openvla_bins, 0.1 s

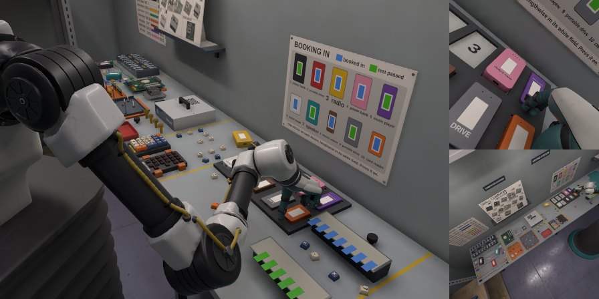R 191 157 958, -1 88 48, 85 -25 46, 88, tips 15 -5 124, 24 98 125, 6 98 125, -10 40 61, -21 39 56. Base. Camera 634, 1 -87 -49

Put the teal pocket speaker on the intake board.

126 116 125 128 131 130 231 128 128 128 128 128 128 128 128 128 128 128 129 128 128 128 128 128 128
